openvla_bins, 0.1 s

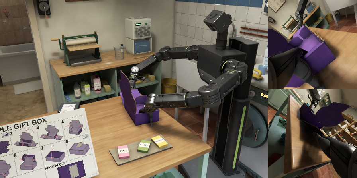R -21 47 1787, -15 98 16, -20 13 -97, 25, tips 47 87 63, 22 120 81, 3 129 86, -15 122 82, -33 103 72. L 83 188 1417, 1 91 42, 35 39 -85, 81, tips 12 11 103, 18 -89 104, 3 -90 105, -11 -90 102, -24 -88 86. Base. Camera 765, -3 -91 -41

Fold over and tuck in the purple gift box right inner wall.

129 125 122 128 128 128 78 128 128 128 128 128 128 128 128 128 128 128 128 128 128 128 128 128 128 128 128 128 255 129 127 128 128 128 128 128 128 128 128 128 128 128 128 128 128 128 128
